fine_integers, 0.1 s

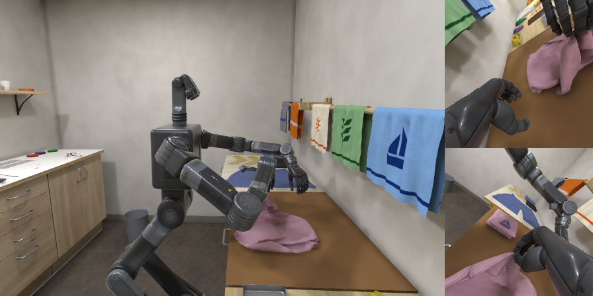R 372 71 963, 2 25 -97, 9 96 26, 0, tips 14 44 122, 21 57 125, 4 57 124, -13 53 122, -28 55 109. L 555 197 925, 3 -8 -100, -34 94 -9, 51, tips 15 -14 124, 21 -80 126, 4 -80 125, -12 -81 122, -28 -83 109. Base. Camera 253 -1152 1390, -6 98 -18, 100 6 -1
37188,7090,96269,1383,31006,4025,0,1413,4420,12199,2075,5701,12513,389,5668,12438,-1271,5330,12204,-2805,5482,10918,55469,19729,92456,-5391,30715,-1355,5100,1500,-1401,12429,2080,-7971,12556,406,-8032,12543,-1223,-8089,12175,-2772,-8257,10913,0,0,0

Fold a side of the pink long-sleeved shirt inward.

37189,6883,96767,1396,31006,4100,0,1605,5090,11934,2041,4979,12263,407,5564,12361,-1271,5322,12205,-2798,5478,10919,55467,19728,92457,-5391,30717,-1333,5119,1519,-1331,12432,2083,-7951,12555,401,-8051,12537,-1225,-8069,12173,-2771,-8327,10909,10,-2,0
